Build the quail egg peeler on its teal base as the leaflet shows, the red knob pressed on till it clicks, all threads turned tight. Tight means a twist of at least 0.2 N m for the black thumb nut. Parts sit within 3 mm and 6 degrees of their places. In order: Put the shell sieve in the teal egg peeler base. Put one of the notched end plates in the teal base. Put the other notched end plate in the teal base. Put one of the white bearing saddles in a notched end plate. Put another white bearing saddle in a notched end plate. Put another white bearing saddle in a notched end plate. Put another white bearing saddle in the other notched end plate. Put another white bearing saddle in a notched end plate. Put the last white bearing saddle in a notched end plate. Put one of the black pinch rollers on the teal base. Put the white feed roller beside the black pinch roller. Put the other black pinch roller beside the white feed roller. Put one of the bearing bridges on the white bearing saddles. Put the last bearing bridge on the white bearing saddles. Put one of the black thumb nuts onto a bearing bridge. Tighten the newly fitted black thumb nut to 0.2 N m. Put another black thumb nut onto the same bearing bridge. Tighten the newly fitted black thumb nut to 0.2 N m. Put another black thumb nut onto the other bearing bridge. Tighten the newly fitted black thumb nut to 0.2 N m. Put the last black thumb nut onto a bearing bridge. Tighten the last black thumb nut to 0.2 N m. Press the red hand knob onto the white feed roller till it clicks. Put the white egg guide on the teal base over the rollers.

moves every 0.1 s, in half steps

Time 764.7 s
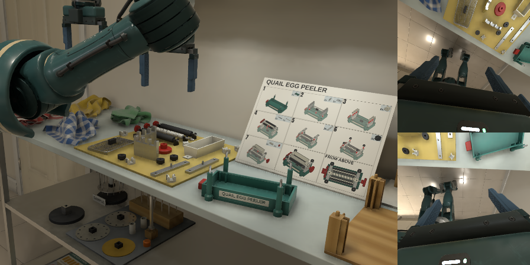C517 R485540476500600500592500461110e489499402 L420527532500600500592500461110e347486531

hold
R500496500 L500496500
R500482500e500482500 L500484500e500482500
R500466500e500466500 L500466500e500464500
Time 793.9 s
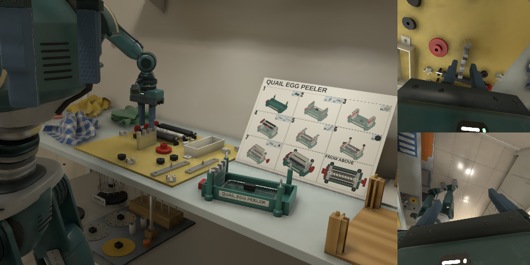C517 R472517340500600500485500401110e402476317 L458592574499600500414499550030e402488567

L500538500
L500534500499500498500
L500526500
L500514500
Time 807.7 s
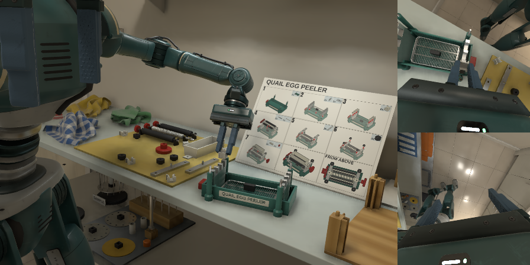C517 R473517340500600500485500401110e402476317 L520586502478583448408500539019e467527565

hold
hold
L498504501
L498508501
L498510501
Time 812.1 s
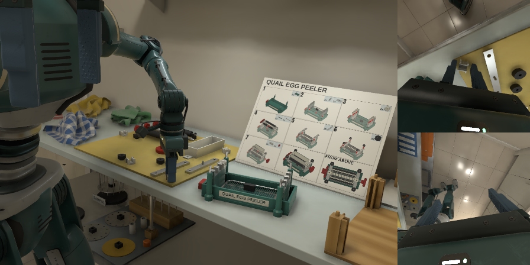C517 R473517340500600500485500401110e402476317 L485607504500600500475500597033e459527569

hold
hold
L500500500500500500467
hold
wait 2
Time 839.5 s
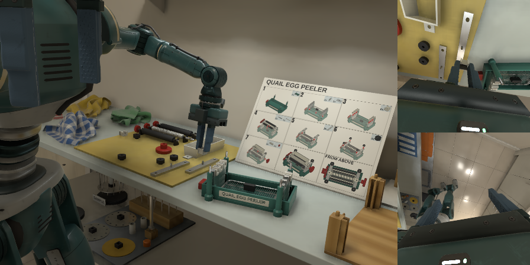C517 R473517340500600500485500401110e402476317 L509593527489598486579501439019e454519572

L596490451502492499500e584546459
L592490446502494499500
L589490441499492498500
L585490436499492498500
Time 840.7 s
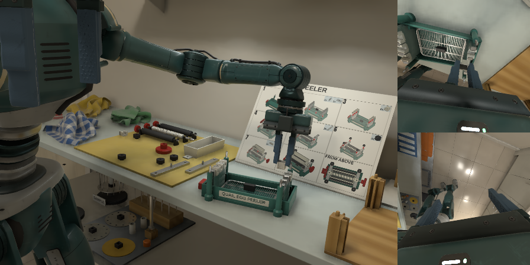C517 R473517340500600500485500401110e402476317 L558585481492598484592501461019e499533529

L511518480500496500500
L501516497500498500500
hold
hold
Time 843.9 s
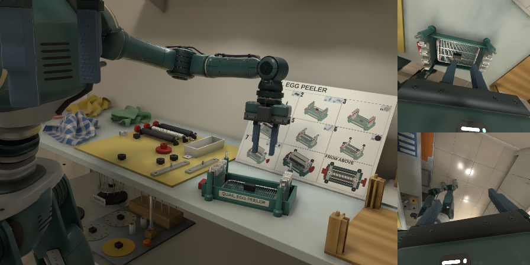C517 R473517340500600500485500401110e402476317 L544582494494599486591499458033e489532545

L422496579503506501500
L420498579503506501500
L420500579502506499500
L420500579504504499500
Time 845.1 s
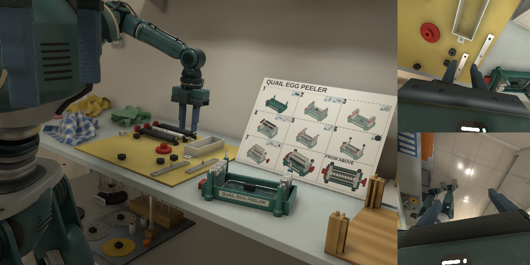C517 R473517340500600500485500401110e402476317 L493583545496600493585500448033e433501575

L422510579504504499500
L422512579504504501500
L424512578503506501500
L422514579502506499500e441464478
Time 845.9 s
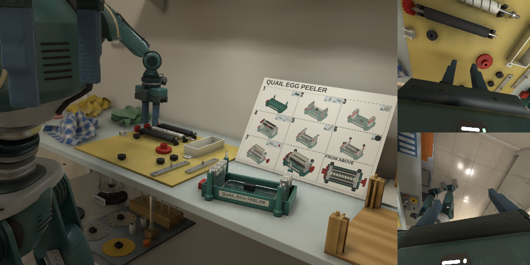C517 R473517340500600500485500401110e402476317 L461589577498600497582500442033e408484567

L422518579504506499500
L423520576e465512490
L424520578502504499500e464522492
L427520575504506499500
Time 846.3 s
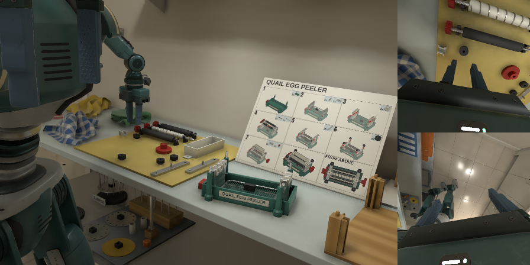C517 R473517340500600500485500401110e402476317 L442594596499600499579500439033e400487565

L430520570504506499500
L449520551
L472520530502502499500
L489514512
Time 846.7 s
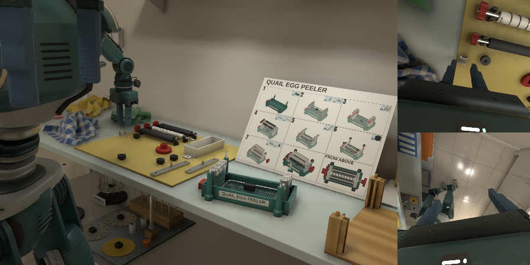C517 R473517340500600500485500401110e402476317 L433599605500600500578500437033e396492565

hold
hold
hold
hold
L499518498501508502500
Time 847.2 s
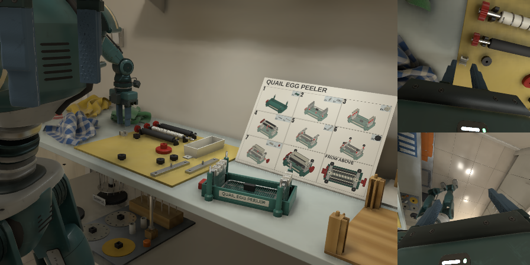C517 R473517340500600500485500401110e402476317 L433599605500600501577501436033e396492565

L499536496500514500500
L499540498500510500500
L500530500500504500500
L500516500
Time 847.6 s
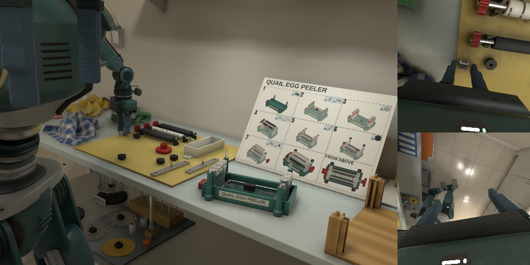C517 R473517340500600500485500401110e402476317 L433607604500600501573501431033e398496567

hold
L500500500
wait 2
L500500500500500500467
hold
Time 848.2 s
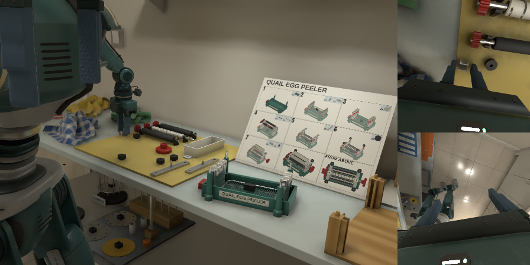C517 R473517340500600500485500401110e402476317 L433607605500600501573501432032e398497567

hold
hold
hold
hold
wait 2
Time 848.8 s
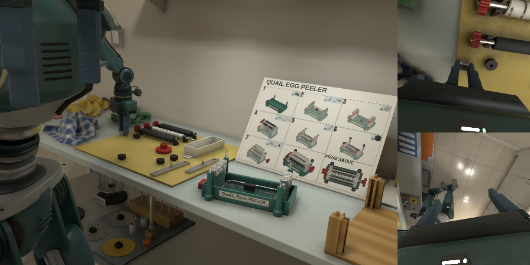C517 R473517340500600500485500401110e402476317 L432607605500600501573501432019e398497567

L507480489500506500500
L520462477500514500500
L542458453500526500500
L563462432498538501500
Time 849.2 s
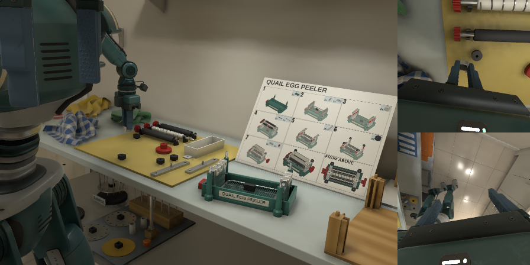C517 R472517340500600500485500401110e402476317 L439599597500600501562501422019e398491565

L571462424498546501500
L573464423500546500500
L573464423500546500500e515488502
L574466421498548501500e514496506
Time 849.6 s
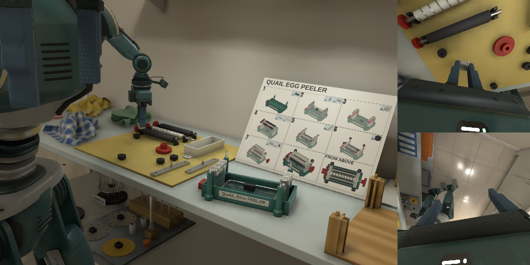C517 R473517340500600500485500401110e402476317 L455591581500600501531501405019e401486565

L573466423498546501500
L574468421500546500500
L576472420499548498500
L574474421497548499500
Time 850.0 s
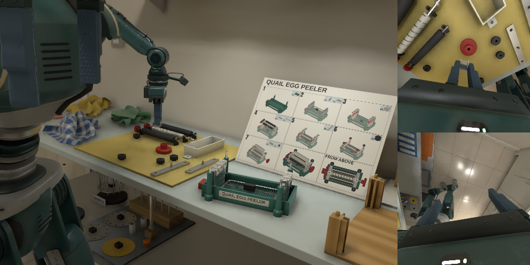C517 R473517340500600500485500401110e402476317 L471584564500600501496501400019e408487568

L576476420498548501500
L575478418500548500500
L575482418500548500500e570550524
L575484418498548501500e580560521
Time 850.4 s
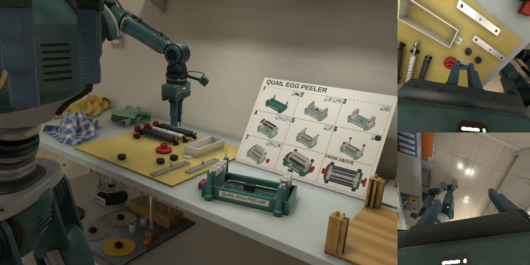C517 R473517340500600500485500401110e402476317 L487580546500600501460500408019e422495573

L578486419498548501500
L580488419499548498500
L575492418499548498500
L575494418500548500500
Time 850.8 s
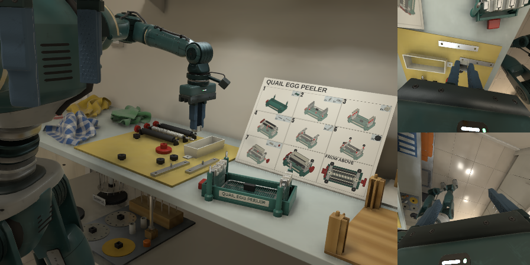C517 R473517340500600500485500401110e402476317 L504577529500600500430500429019e443509575

L577496418500550500500
L577500418500550500500
L575502418500548500500e602552450
L576504416499548498500e599540440
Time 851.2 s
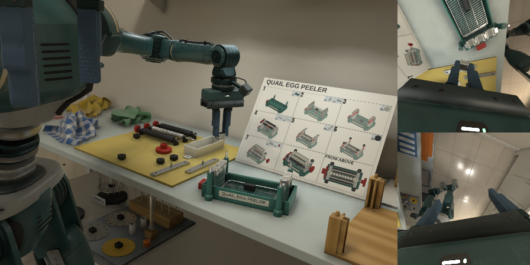C517 R473517340500600500485500401110e402476317 L521577511499600500409499459019e466523566

L575508418499550498500
L575512418499550498500
L575514418499548498500
L575516418500548500500
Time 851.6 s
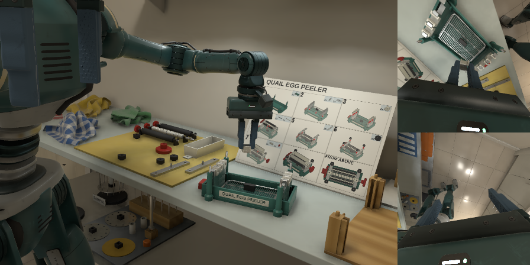C517 R473517340500600500485500401110e402476317 L537580493499600500400499496019e485530551

L576516420500548500500
L576516420499548498500
L571518426499546498500
L563518432499540498500
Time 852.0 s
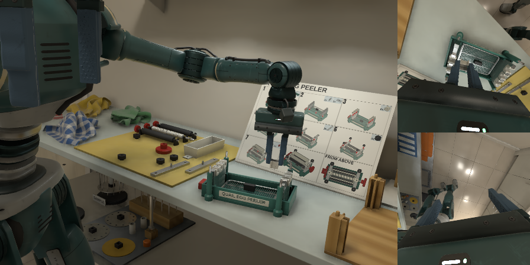C517 R473517340500600500485500401110e402476317 L553583476498600500405498531019e499532531

L541524458499526498500
L518526484499510498500
L504518499499502498500
hold
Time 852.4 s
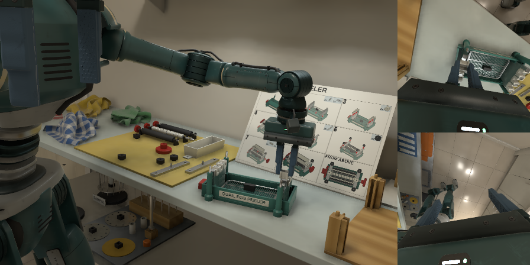C517 R473517340500600500485500401110e402476317 L557587472499600500408499539019e502533522

hold
hold
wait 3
L500504500
L501508502
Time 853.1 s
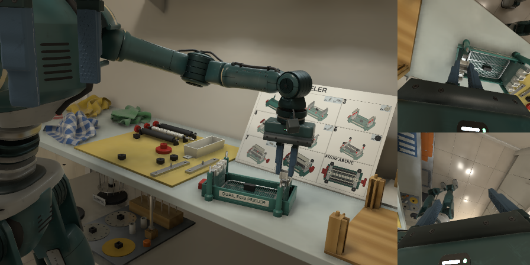C517 R473517340500600500485500401110e402476317 L557588472499600500408500538019e501533523

L501510502
L500508500
L500510500499500498500
L500514500
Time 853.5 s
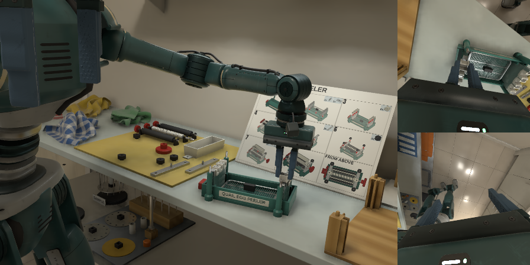C517 R473517340500600500485500401110e402476317 L557590472500600500408500538019e501534523

L500522500
L500528500
L498522501
hold
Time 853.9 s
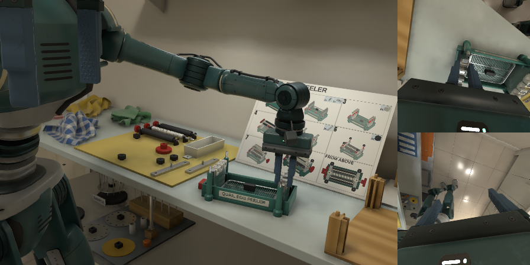C517 R473517340500600500485500401110e402476317 L557594472500600500408500538019e501536522

L500502500
hold
L500502500501500502511
hold
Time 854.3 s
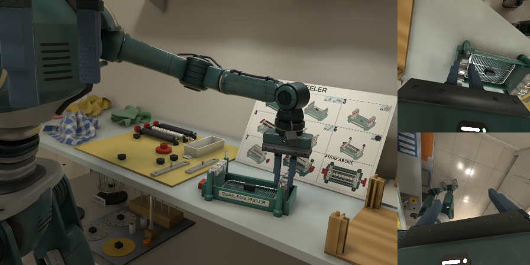C517 R472517340500600500485500401110e402476317 L557594473500600500408500538026e501536522

hold
hold
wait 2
L500474500500500500505e502482508
L495450506
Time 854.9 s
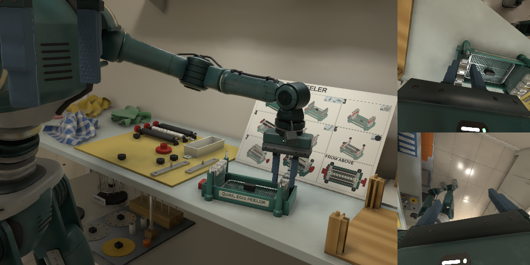C517 R473517340500600500485500401110e402476317 L557593472500600500408500539030e501535522

L480442529500492500500
L459450557500482500500
L445468580500476500500
L439486588500474500500
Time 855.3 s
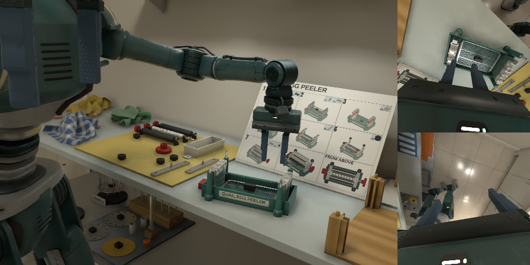C517 R473517340500600500485500401110e402476317 L549582483500600500404500528035e496531536

L437494588500474500500
L435496589501474502500
L435496589499472503500
L434498592499472503500
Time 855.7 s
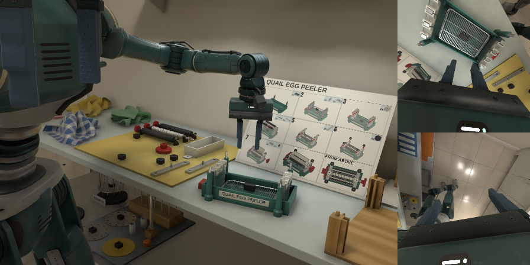C517 R473517340500600500485500401110e402476317 L535581502501600500400501508035e481529555

L434500592501474502500
L435502589500474500500
L435502589500472500500
L435504589501472502500
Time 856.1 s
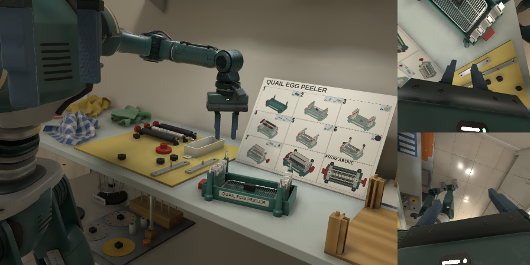C517 R473517340500600500485500401110e402476317 L521581522501600500401501488035e462522569

L436506591501474502500
L435508589501474502500
L435508589500474500500
L435510589500474500500
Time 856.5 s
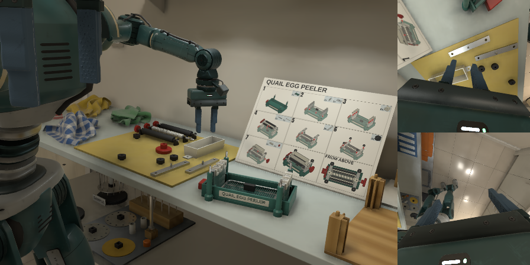C517 R473517340500600500485500401110e402476317 L507583541500600500405500468035e442509575

L437512588500474500500e423448503
L435514589501474502500
L437516588501474502500
L437518588500474500500
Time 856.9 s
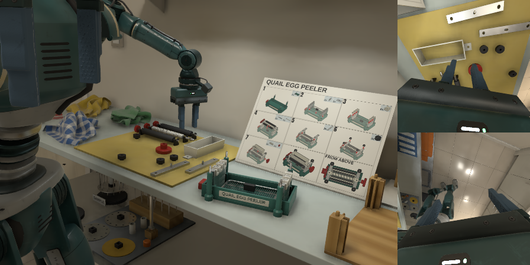C517 R472517340500600500485500401110e402476317 L493586560500600500413500450035e427498575

L437518588502474499500
L437518588503474501500
L437520587501474502500
L435522589500474500500e470492492
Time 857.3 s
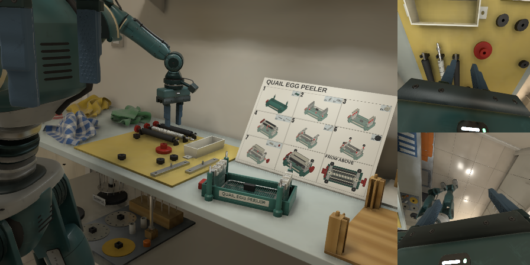C517 R473517340500600500485500401110e402476317 L479590579500600500425500434035e419491572

L439522586500474500500e475500495
L441522581502476499500e482504497
L459522557502484499500
L477522532500490500500
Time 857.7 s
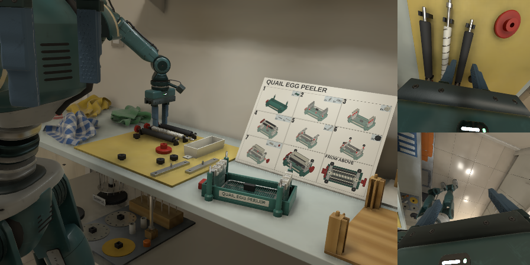C517 R472517340500600500485500401110e402476317 L467595596500600501437501422035e414492572

L491514513
hold
hold
hold
hold
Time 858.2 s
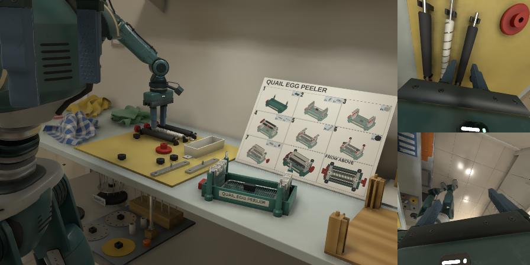C517 R473517340500600500485500401110e402476317 L466597597500600500439500421035e415493572

L496518499
L494534500498502501500
L496538499
L500530500
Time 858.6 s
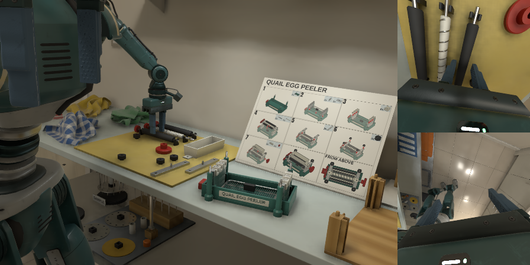C517 R473517340500600500485500401110e402476317 L465603597500600499438499421035e417495573

L500516500
hold
hold
hold
L500500500500500500465
